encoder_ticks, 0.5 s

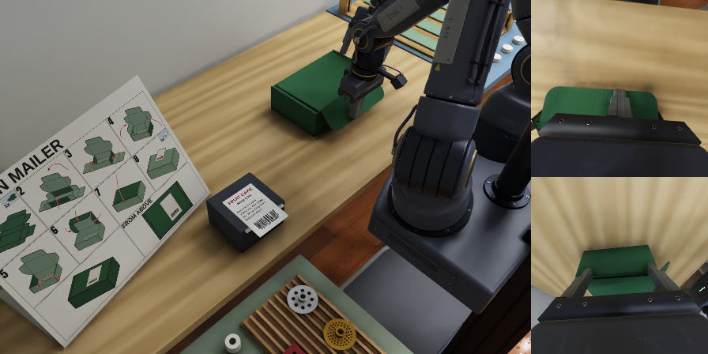R joints -7 37 -14 100 19 47 -108, 475 -148 83, -1 43 -90, -100 -1 0, 102. L joints -71 53 -47 116 31 36 6, 355 12 58, 5 0 -100, 0 100 0, 0. Torso joints 494. Base. Camera -149 773 808, 49 -45 -74, -68 -73 0
1972,2465,1888,3180,2264,2584,816,102,1245,2649,1511,3372,2402,2460,2118,0,494,0,0,2048

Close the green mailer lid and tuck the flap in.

1965,2478,1882,3193,2260,2550,822,102,1283,2663,1522,3329,2388,2502,2117,0,491,0,0,2048
